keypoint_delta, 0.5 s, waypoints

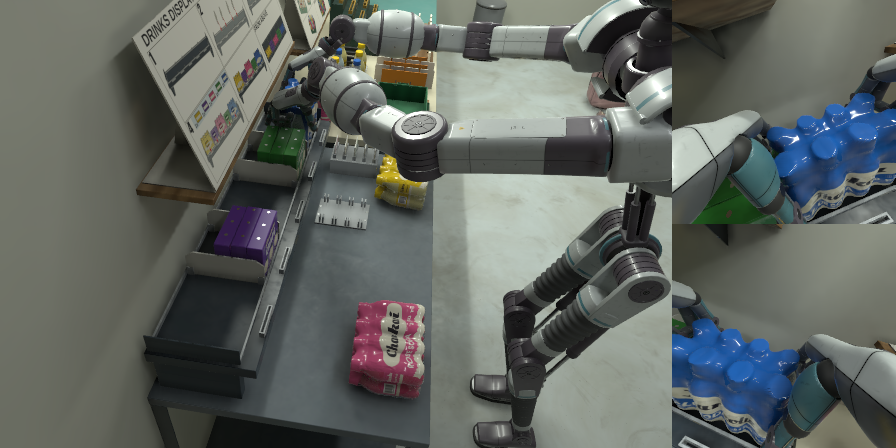R -73 860 1591, -4 96 -29, -99 0 13, 85, tips 21 -14 152, 21 130 153, 8 54 93. L -97 858 1410, 3 97 25, 99 0 -13, 85, tips 21 14 152, 22 -129 153, 8 -54 93. Base. Camera 1089, 3 67 74, 100 -5 0

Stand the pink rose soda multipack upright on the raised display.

R535451530496500500505500499t500500500i500500500m500500499 L526451464496501500505501499t500499500i500500500m500500500 B500500500
